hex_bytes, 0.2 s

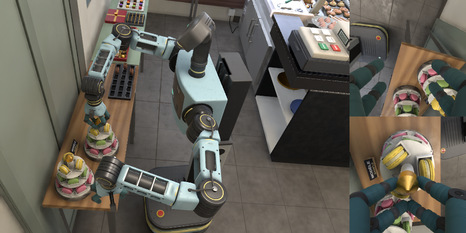R -227 999 859, 1 100 0, 99 -1 -14, 20, tips 17 -18 131, 19 18 130, -19 5 127, -19 -6 127. L -120 962 509, -6 98 20, -96 0 -28, 63, tips 19 40 131, 19 -40 131, -19 -40 131, -19 40 131. Base. Camera 1203, 8 73 68, 99 -11 0

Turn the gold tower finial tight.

7FF7FA801800800800F5F8008008008008008008008008008008008008008008008008008006EB800800800800800800800800800800800800800800800
